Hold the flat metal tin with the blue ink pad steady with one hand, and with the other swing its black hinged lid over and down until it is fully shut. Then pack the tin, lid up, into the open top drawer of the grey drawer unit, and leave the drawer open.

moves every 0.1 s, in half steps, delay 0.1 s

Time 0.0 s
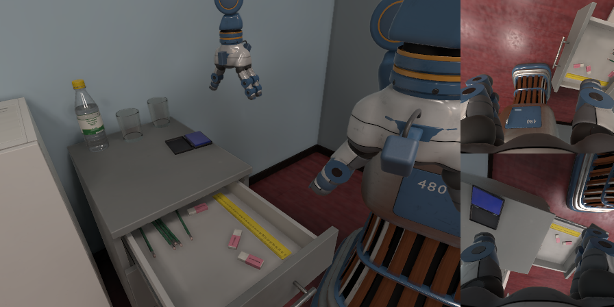C529 R499555442500600500580500440114t500428616i515570617m485570617e552445437 L539546305500600500420500560115t500572616i515429617m485429617e605460330

hold
Rt500498499i500502499m500502499
Rt500493496i500508496m500508496
Rt500486490i500515491m500515491
Rt500483486i500518487m500518487
Rt500485487
Ri500509491m500509491
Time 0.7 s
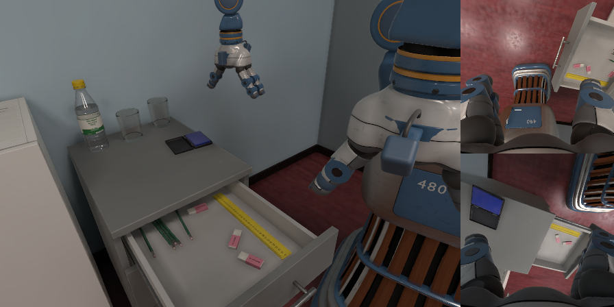C529 R499555442500600500580500440114t500418609i515582611m485582611e552445437 L539546305500600500420500560115t500572616i515429617m485429617e605460330

hold
hold
R499500502500502500500t500499500
R493504502500514500500t500505505i500497502m500497502
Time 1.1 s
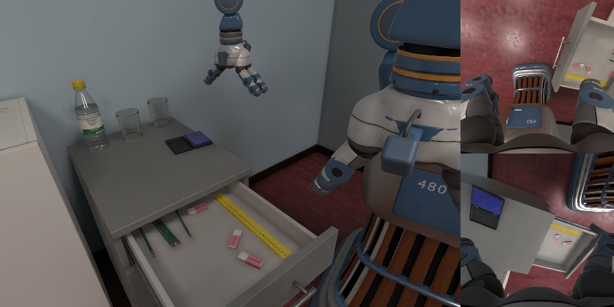C529 R499555442500600500580500440114t500409601i515588606m485588606e552445437 L539546305500600500420500560115t500572616i515429617m485429617e605460330

R488510506500528500500t500511509i500491506m500491506
R480514510500544500500t500511510
R472518514500560500500t500511509
R467522515500570500500t500505504i500497502m500497502
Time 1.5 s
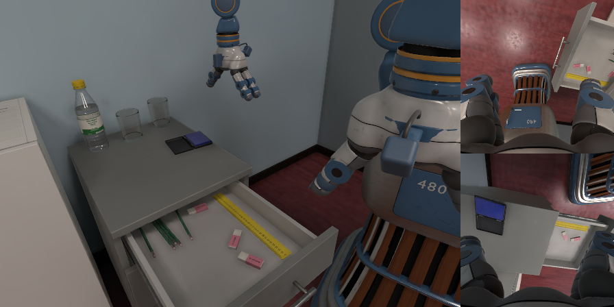C529 R497557444500600500566500425114t500416607i515581612m485581612e550447439 L539546305500600500420500560115t500572616i515429617m485429617e605460330

R463526517500576500500t500505503i500497501m500497501
R461526519500580500500i500500499m500500499
R463524517499580502500i500501499m500501499
R463524517499580502500
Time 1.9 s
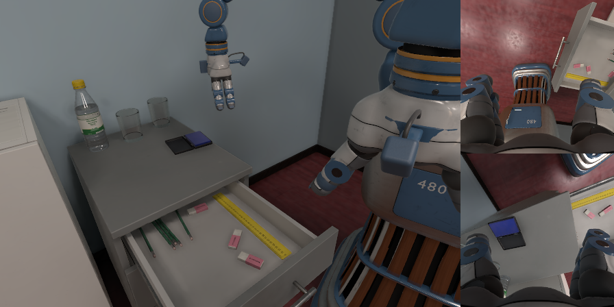C529 R489563447501600500514500401114t500423612i515575616m485575616e542453441 L539546305500600500420500560115t500572616i515429617m485429617e605460330

R463524517500580500500
R463526517500578500500
R463526517502578501500
R463524517502580501500
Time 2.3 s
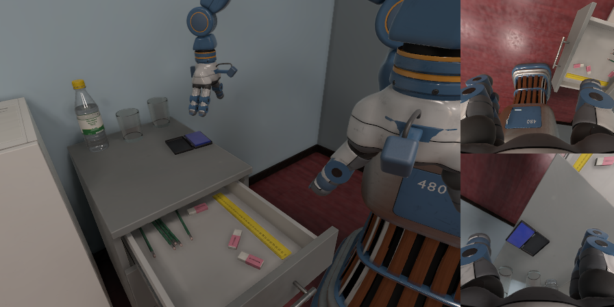C529 R480568451500600499455499411114t500424612i515574616m485574616e535460442 L539546305500600500420500560115t500572616i515429617m485429617e605460330

R463524517499580502500
R463526517499580502500
R463526517500578500500
R463524517500578500500
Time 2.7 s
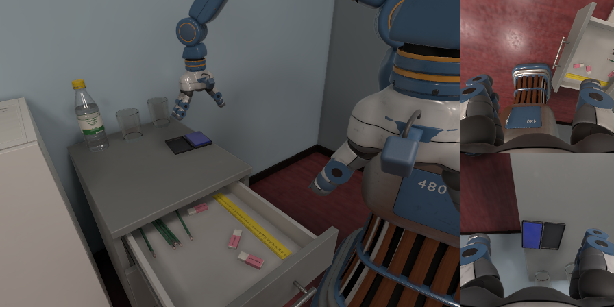C529 R472574455499600499411499454114t500424612i515574616m485574616e528468440 L539546305500600500420500560115t500572616i515429617m485429617e605460330

R463524517502580501500
R463526517502580501500
R463526517499578502500e475546497
R463524517499578502500e477548498
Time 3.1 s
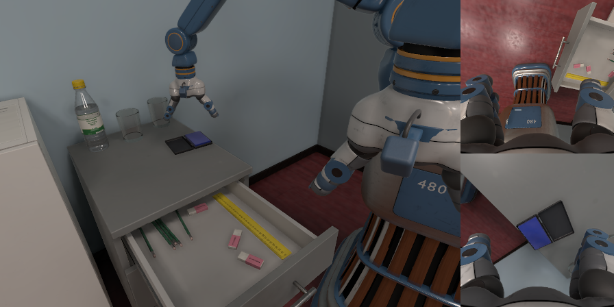C529 R463580459499600500401499513114t500424612i515574616m485574616e521478438 L539546305500600500420500560115t500572616i515429617m485429617e605460330

R464524518502580501500e478550493
R464526516502580501500
R464532516500576500500
R473550513500556500500
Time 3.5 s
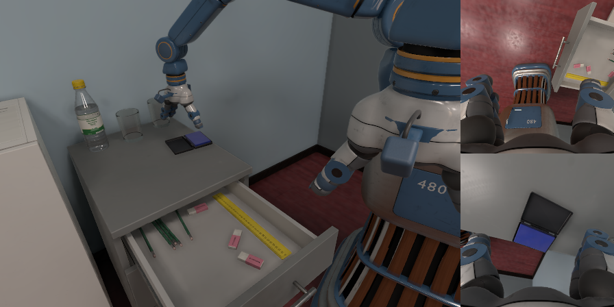C529 R455586463499600501427499568114t500424612i515575616m485575616e515490437 L539546305500600500420500560115t500572616i515429617m485429617e605460330

R484568508502536501500
R492562504500518503500
R498544503
R500520500
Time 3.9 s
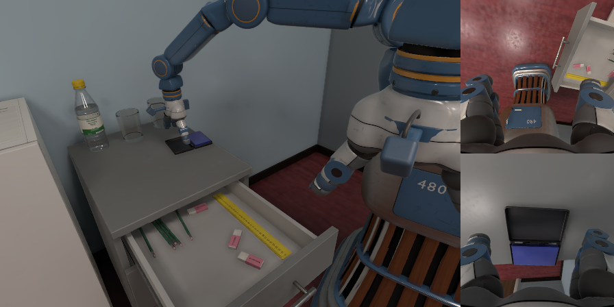C529 R451599465500600501451499587114t500424612i515575616m485575616e512505437 L539546305500600500420500560115t500572616i515429617m485429617e605460330

R500504500
hold
hold
hold
hold
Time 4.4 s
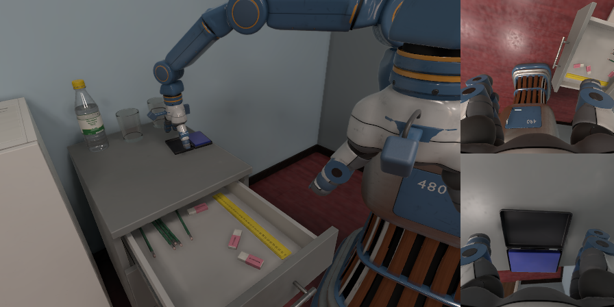C529 R451601465499600501451498587114t500424612i515576615m485576615e512507437 L539546305500600500420500560115t500572616i515429617m485429617e605460330

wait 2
R500500500t500505503i500497501m500497501
R501504498
R501510498i500497501m500497501
R500512497
R500510497t500501501
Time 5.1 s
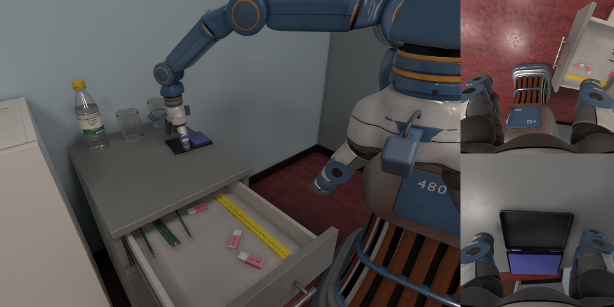C529 R451603465499600501451498587114t500428615i515570618m485570618e512508437 L539546305500600500420500560115t500572616i515429617m485429617e605460330

R500508497
R500510497
R501510498
R500510500
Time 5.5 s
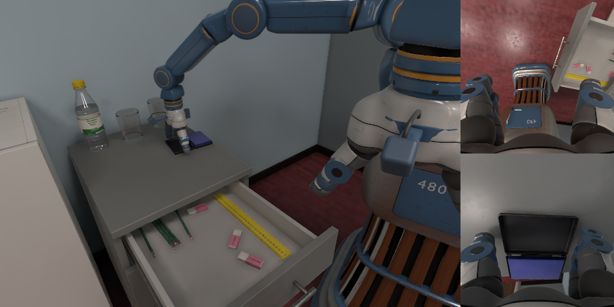C529 R451605464499600501451498587114t500428616i515569619m485569619e511510437 L539546305500600500420500560115t500572616i515429617m485429617e605460330

R500510500
R500512500
R500510500
R500500500
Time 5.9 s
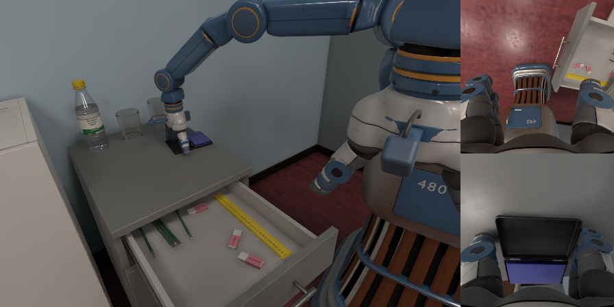C529 R450607464499600501451498587114t500428616i515569619m485569619e511512437 L539546305500600500420500560115t500572616i515429617m485429617e605460330

Ri500504497m500504497
Ri500504497m500504497
Ri500504497m500504497
Rt500501500i500504497m500504496
Ri500503498m500503498
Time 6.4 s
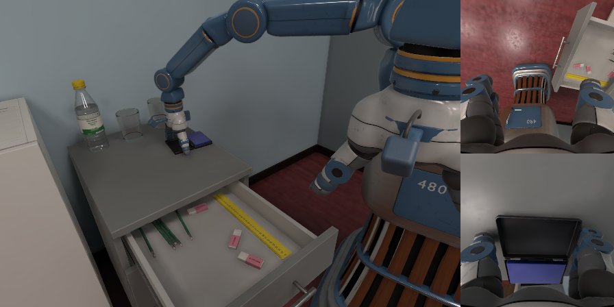C529 R450607464499600501451499587114t500428616i515569618m485569618e511512437 L539546305500600500420500560115t500572616i515429617m485429617e605460330

Rt500502500i500500498m500500498
R502500501t500506501i500496499m500495500
R502498501m500495500
Rt500506500m500494500
